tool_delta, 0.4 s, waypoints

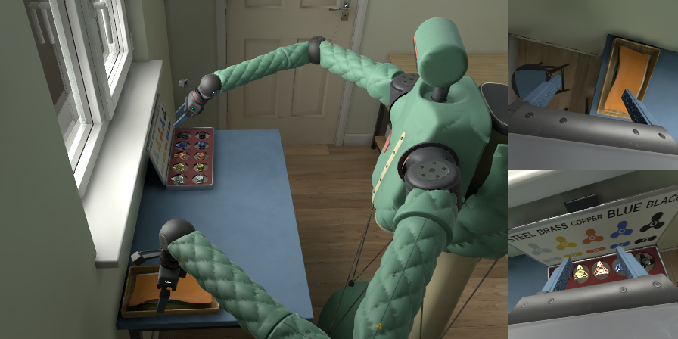R -290 1008 1582, -68 73 -4, -6 0 100, 79. L -217 1005 739, -26 97 -1, -5 0 100, 110. Base. Camera 1217, 1 63 78, 100 -2 0

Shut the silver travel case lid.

R553500516500544500500 L500500500 B500500500
